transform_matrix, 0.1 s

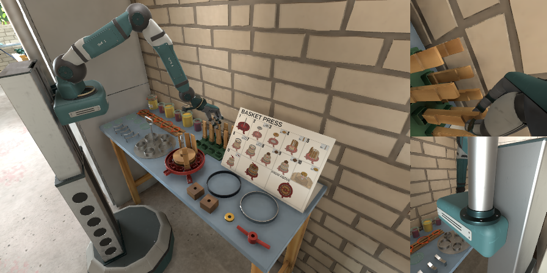R 617 -196 968, 12 -47 -87, 97 26 -1, 0, tips 15 36 124, 16 57 125, 7 44 72. Base. Camera 125 -1022 1535, 37 75 -55, 87 -49 -7
matrix: -0.235 0.965 0.115 0.617 0.841 0.261 -0.474 -0.196 -0.487 -0.014 -0.873 0.968; gripper: 0.000; thumb: 0.015 0.036 0.124; index: 0.016 0.057 0.125; middle: 0.007 0.044 0.072
base: 0.000 0.000 0.000

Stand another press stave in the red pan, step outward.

matrix: -0.385 0.923 0.001 0.599 0.800 0.334 -0.498 -0.207 -0.460 -0.192 -0.867 0.993; thumb: 0.015 0.038 0.123; index: 0.016 0.056 0.125; middle: 0.006 0.044 0.072
